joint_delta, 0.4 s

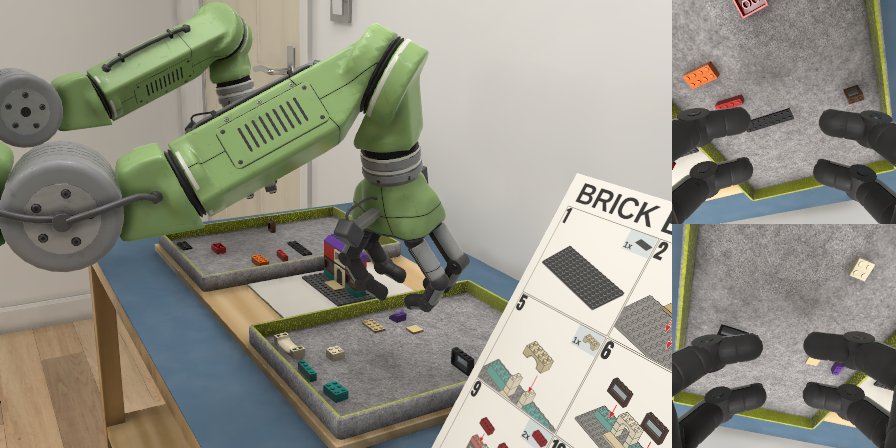R joints 9 -22 83 55 56 -131 -73, 524 -229 101, 22 11 -97, -43 90 0, 23, tips 18 -20 130, 18 20 130, -18 20 130, -18 -20 130. L joints 6 -24 92 45 52 -127 -72, 528 214 107, 21 -9 -97, 39 92 0, 40, tips 19 28 131, 18 -28 131, -18 -28 131, -18 28 131. Torso joints 663. Base. Camera 113 -865 425, 43 85 -31, 89 -45 1

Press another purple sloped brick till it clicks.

R499500500501499500500500t500500501i500500500m500500500r500501500 L529482491525506510449501t500500500i500500500m500500500r500500500 B500500500
